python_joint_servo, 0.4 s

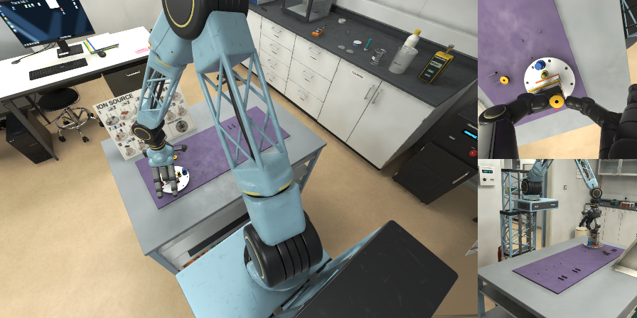R joints 13 38 27 120 -34 30 -113, 610 91 125, 0 0 -100, -89 46 0, 26, tips 0 -26 158, 30 125 157, 0 23 160, -30 122 159. Torso joints 630. Base. Camera 1 159 914, 49 -36 -80, -59 -81 0
arm.servo_j([0.219, 0.655, 0.469, 2.090, -0.591, 0.527, -1.971])
arm.gripper.move(0.026)
arm.move_thumb(0.000, -0.026, 0.158)
arm.move_index(0.030, 0.125, 0.157)
arm.move_middle(0.000, 0.023, 0.160)
arm.move_ring(-0.030, 0.122, 0.159)
torso.move(0.630)
base.move(0.000, 0.000, 0.000)

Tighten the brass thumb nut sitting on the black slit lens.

arm.servo_j([0.226, 0.660, 0.477, 2.085, -0.584, 0.537, -1.983])
arm.gripper.move(0.019)
arm.move_thumb(0.000, -0.022, 0.158)
arm.move_index(0.030, 0.125, 0.156)
arm.move_middle(0.000, 0.019, 0.160)
arm.move_ring(-0.030, 0.124, 0.157)
